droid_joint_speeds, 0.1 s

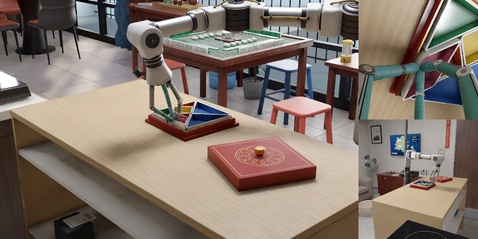R joints 73 94 -79 49 -86 102 -1, 246 -767 49, -22 19 -96, -68 67 29, 0, tips 0 -4 197, 4 4 199, -2 5 199. Torso joints 367. Base. Camera 1822 -317 652, -91 -25 -35, -26 97 -1

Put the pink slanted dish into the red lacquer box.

[-0.03, -0.02, -0.03, -0.04, 0.03, -0.04, -0.02, 0.56, 0.000, 0.000, 0.000, 0.000, 0.000, 0.000, 0.000, 0.000, 0.000, 0.000, 0.000, 0.000, 0.00]
